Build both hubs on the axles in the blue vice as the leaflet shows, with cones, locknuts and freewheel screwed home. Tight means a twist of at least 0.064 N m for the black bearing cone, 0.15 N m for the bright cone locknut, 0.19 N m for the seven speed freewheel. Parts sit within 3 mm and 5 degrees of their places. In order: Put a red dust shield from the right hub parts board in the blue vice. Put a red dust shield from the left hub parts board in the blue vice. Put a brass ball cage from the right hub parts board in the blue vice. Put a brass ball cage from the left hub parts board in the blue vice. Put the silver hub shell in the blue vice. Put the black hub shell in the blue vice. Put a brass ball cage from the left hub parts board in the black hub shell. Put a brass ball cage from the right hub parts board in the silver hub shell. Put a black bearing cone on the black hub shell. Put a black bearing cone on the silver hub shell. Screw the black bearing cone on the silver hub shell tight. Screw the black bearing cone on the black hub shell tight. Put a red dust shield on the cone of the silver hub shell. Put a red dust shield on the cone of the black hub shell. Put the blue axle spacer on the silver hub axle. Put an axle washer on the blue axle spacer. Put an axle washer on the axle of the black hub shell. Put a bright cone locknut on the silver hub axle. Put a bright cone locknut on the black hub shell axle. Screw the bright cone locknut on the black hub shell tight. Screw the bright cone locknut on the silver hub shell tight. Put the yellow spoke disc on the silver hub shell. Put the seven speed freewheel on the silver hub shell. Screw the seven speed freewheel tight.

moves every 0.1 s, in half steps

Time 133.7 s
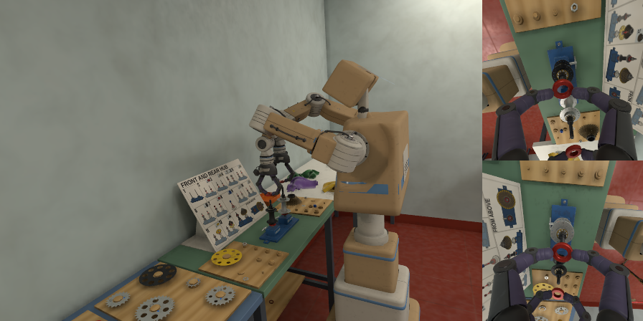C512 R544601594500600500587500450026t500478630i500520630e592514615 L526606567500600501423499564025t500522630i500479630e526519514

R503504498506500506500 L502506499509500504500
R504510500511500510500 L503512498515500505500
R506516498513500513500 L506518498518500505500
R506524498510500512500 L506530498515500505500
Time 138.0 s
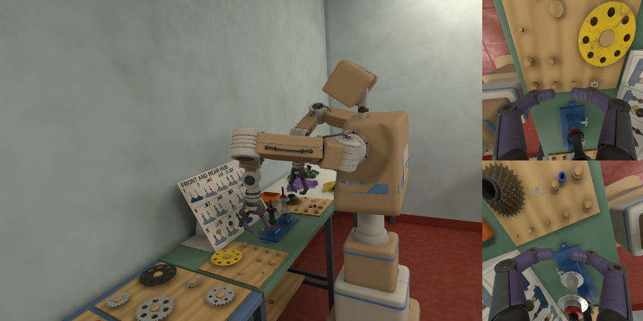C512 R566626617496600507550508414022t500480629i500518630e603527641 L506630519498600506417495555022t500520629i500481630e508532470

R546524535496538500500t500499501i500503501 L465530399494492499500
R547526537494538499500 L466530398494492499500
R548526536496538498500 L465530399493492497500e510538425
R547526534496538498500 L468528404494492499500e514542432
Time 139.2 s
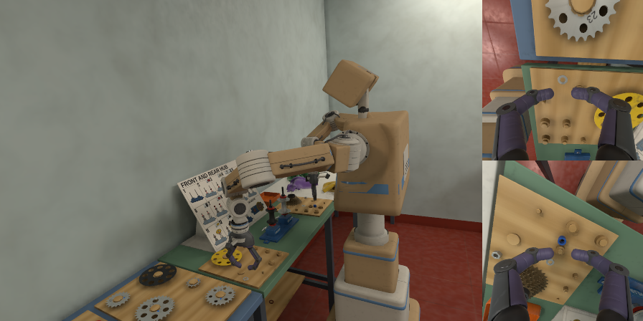C512 R589641635500600500485500401025t500479630i500520630e627541659 L494643486500600501411500547025t500521630i500479631e512545444

R506510501e502514503
R503504501
hold
R502498499
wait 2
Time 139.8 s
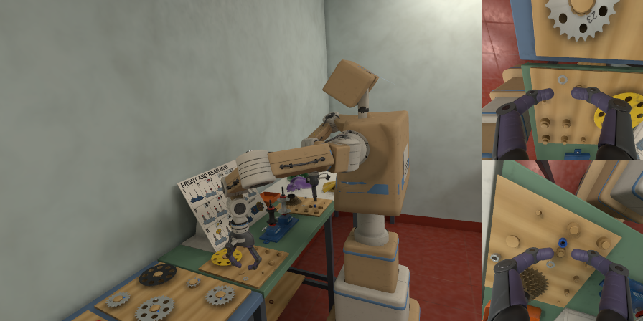C512 R590643635500600500485500401025t500479630i500520630e627543659 L494643486500600501411500547025t500521630i500479631e512545444

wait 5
R503506501
R503514501
R500526500
R500532500
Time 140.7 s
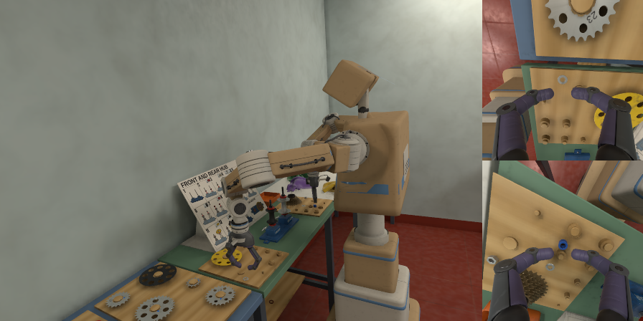C512 R590646635500600500485500401025t500479630i500520630e626545659 L494643486500600501411500547025t500521630i500479631e512545444

R500532500
R503524501
R503518501
R502514499
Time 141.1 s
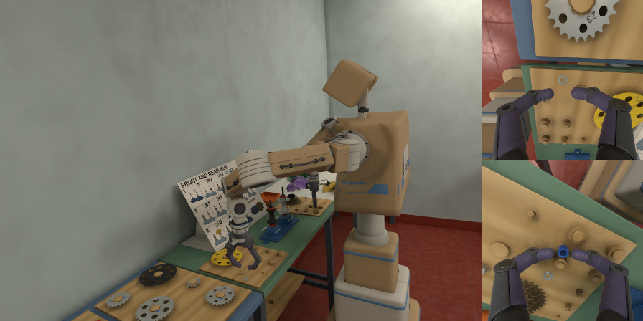C512 R590652635500600500485500401025t500479630i500520630e625549659 L494643486500600501411500547025t500521630i500479631e512545444

R502506499
hold
hold
R504498500
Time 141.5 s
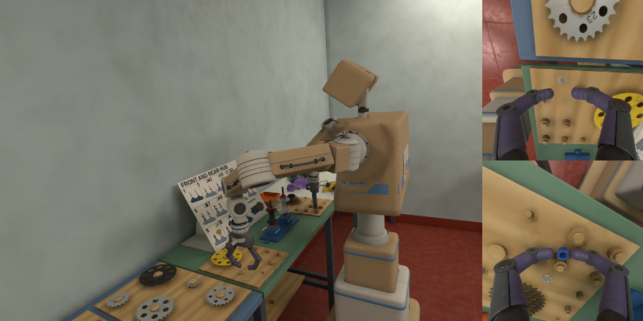C512 R589653635500600500485500401025t500479630i500520630e625550659 L494643486500600501411500547025t500521630i500479631e512545444

R506498498t500506500i500495500
R506498498
Ri500495500
Rt500500499i500498499
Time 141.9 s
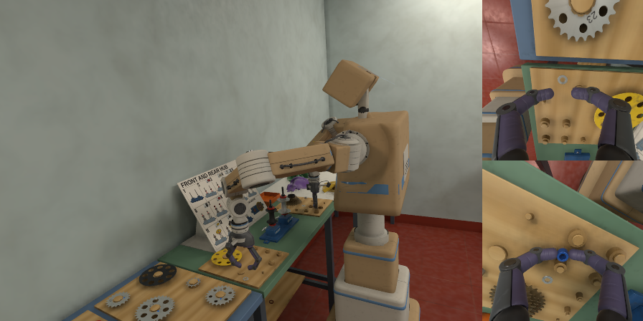C512 R590653635500600500485500401015t500485630i500516630e625550659 L494643486500600501411500547025t500521630i500479631e512545444

Rt500502498i500495497
Rt500505497i500491495
Rt500503499i500495498
Rt500503499i500495499
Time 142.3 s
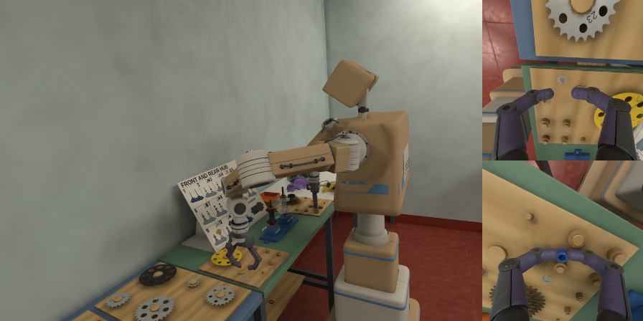C512 R590653635500600500485500401012t500485629i500514629e625550659 L494643486500600501411500547025t500521630i500479631e512545444

Rt500504499
Ri500494498
Rt500505498i500493497
hold
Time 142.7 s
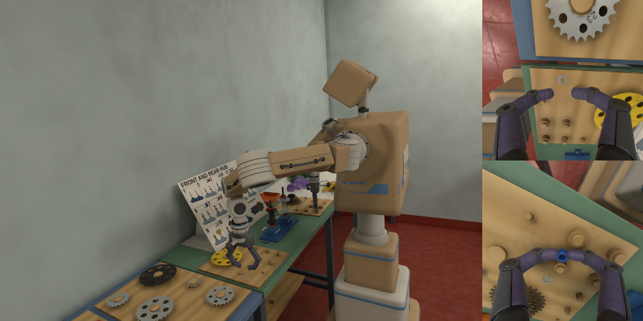C512 R590653635500600500485500401011t500486629i500514630e625550659 L494643486500600501411500547025t500521630i500479631e512545444

Ri500492497
Rt500505498
R502488499i500492496
R502478499t500506497
R502460499
